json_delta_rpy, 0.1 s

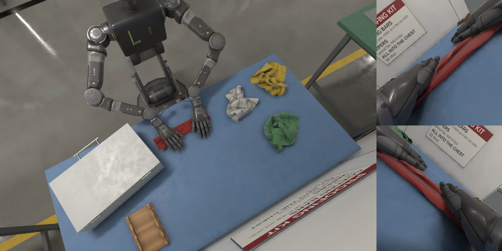R 622 -104 805, 39 13 -91, 88 24 41, 29, tips 53 104 74, 26 144 97, 4 153 102, -18 145 97, -40 123 85. L 620 62 804, 39 -12 -91, -89 21 -41, 31, tips 56 -103 75, 27 -144 96, 5 -153 102, -17 -144 97, -40 -123 86. Base. Camera 1054 -152 2019, -36 12 -92, 46 88 -6

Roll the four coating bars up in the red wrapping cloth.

{"right": {"position": {"x": 6.7, "y": -0.6, "z": -0.2}, "grip": 0.31}, "left": {"position": {"x": 5.8, "y": 0.1, "z": 0.0}}}
